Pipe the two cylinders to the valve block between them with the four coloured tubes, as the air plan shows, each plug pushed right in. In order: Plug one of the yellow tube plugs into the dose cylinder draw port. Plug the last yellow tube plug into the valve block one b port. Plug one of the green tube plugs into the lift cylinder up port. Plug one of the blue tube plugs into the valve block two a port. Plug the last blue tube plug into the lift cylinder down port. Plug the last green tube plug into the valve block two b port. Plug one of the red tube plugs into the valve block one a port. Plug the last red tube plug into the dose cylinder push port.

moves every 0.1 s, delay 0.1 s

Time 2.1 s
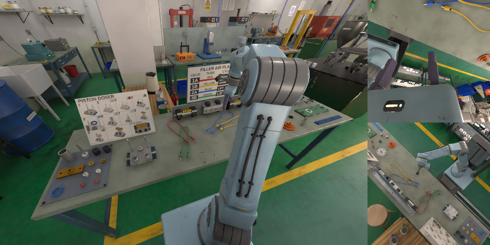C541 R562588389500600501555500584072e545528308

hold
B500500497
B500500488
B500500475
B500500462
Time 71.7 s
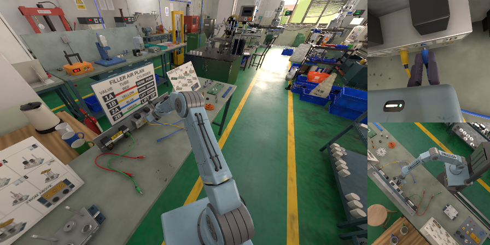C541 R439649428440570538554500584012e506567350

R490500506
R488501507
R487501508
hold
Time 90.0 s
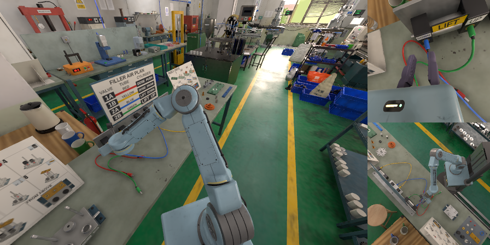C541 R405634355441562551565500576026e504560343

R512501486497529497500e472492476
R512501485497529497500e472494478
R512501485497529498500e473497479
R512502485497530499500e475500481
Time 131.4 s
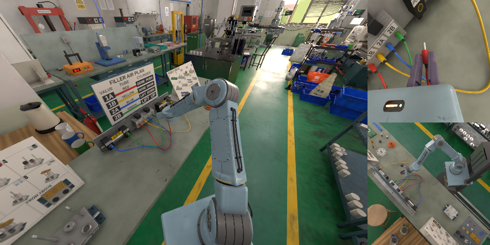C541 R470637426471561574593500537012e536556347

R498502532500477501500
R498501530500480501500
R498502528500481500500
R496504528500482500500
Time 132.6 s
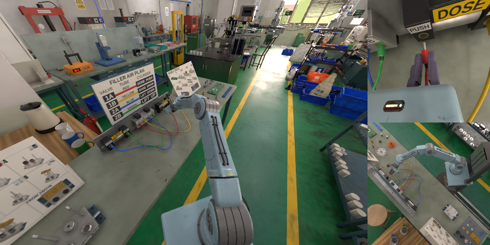C541 R464649455433560543554500584012e528584363

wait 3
R499500500
R498500501
R496500502499499499500
R496501503499499498500
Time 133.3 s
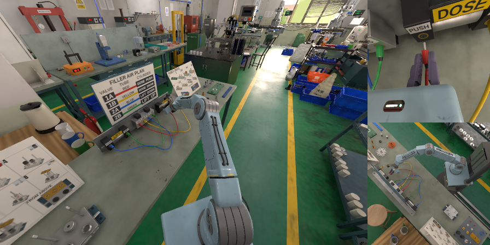C541 R464649455433560544555500584012e527584363

R495501503
R496500503499500499500
R495500503
R495500503
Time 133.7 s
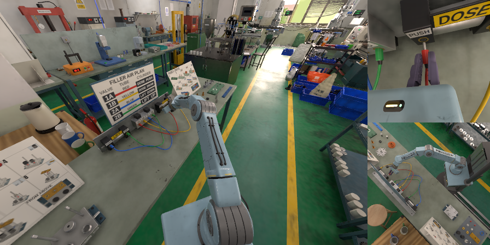C541 R462649456434562542554500584012e523586364

R496500503
R495499503
R494500504
R494500504
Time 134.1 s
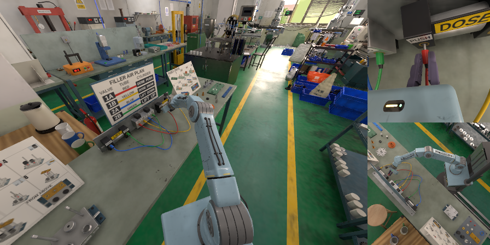C541 R460649458434563542554500584012e521588364

R494500504
R494500504
R492500505
R491500506
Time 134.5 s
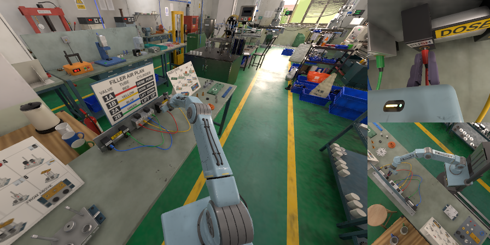C541 R458649459434563541553500585012e519590365

R491500506
hold
hold
R497501502
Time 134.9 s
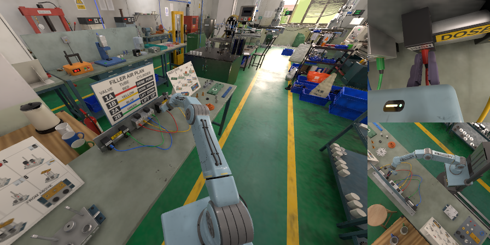C541 R457649459434564541553500585012e517592365

R501501500
R501501499
hold
hold
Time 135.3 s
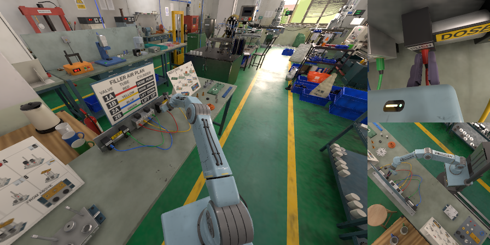C541 R458649459434562542554500584012e519591364

R501501499500500500514
hold
hold
hold
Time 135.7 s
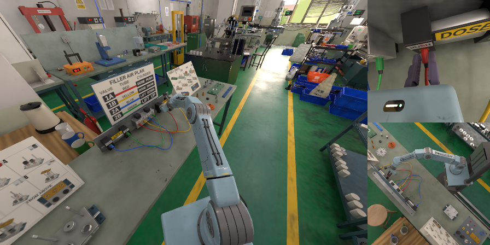C541 R458649459434562542554500584021e519590364

R500498499
R504493498
R508487496
R514478492
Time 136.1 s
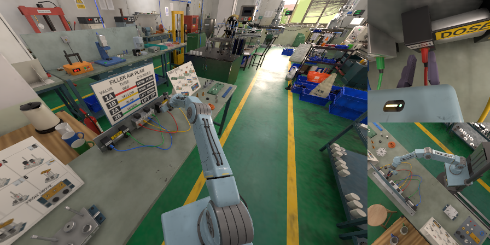C541 R459648458434562542554500584026e520589364

R517472488500499500500
R515470480500498500500
R510475473500497501500
R507474464501495501500e525462480
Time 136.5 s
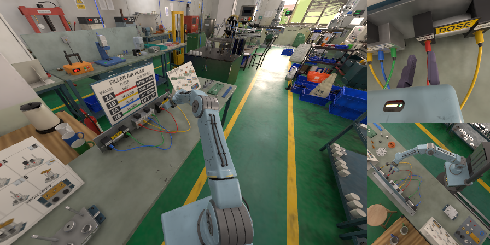C541 R465637453434562542553500585026e526576360

R508473457501494501500e528461477
R507472453501493502500
R506472452501493502500
R506473453500493502500
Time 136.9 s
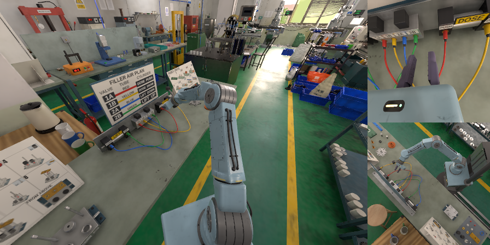C541 R468625435429560537546500589026e537559349

R505474455500493502500
R505479464500495501500
R504485474500496501500
R501492487
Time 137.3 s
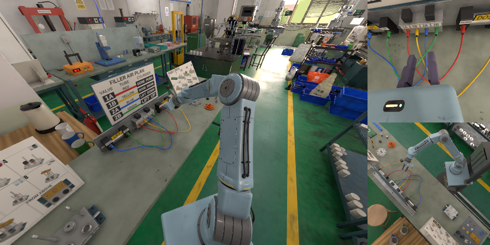C541 R471614417425558531538500592026e545546337

R501497495
R500499498500499500500
hold
hold
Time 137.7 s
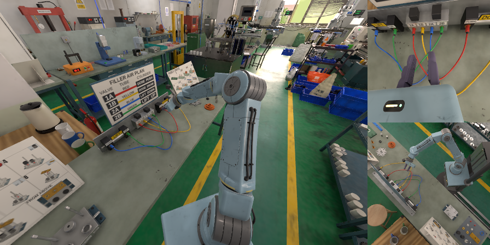C541 R471612413423557529536500593026e546544334

hold
hold
hold
hold
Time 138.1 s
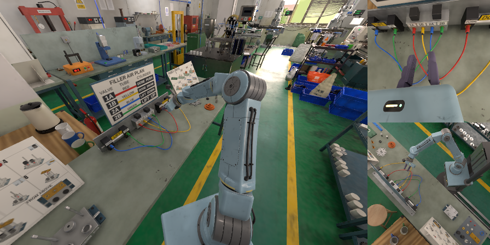C541 R471612413423557529535500594026e546544334

hold
hold
hold
hold
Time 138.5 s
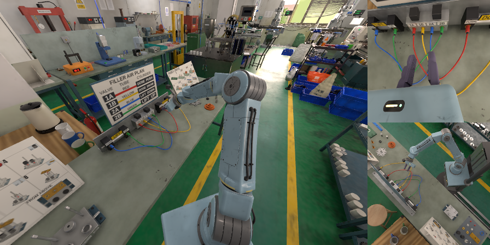C541 R471612413423557529535500594026e546544334

done
